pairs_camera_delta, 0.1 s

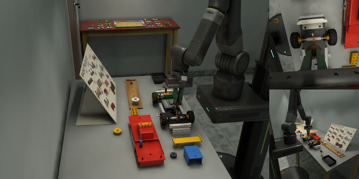R 195 47 1285, 0 89 46, -99 6 -12, 11. Base. Camera 776, 0 -88 -47

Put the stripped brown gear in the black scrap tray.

position x=-1 y=-39 z=-5 rotation rx=+0.1 ry=+0.0 rz=-0.1 grip=-4 | base forward=+0 left=+0 turn_left=+0.0
